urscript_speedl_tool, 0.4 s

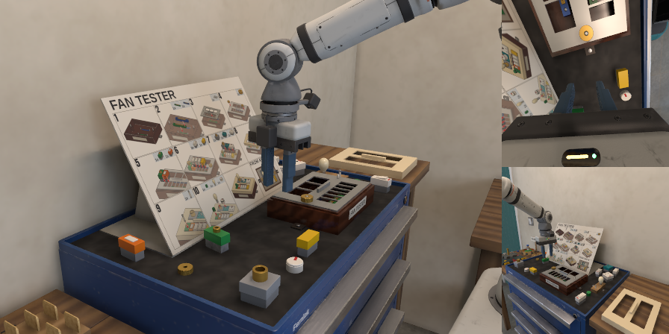R 52 282 791, 0 100 1, 73 0 -68, 36. Camera 389, 0 30 95, 100 -1 0

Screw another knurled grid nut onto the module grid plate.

speedl(in_tool([-0.234, -0.036, 0.000, 0.00, -0.01, -1.68]), a=5)
rq_move(171)
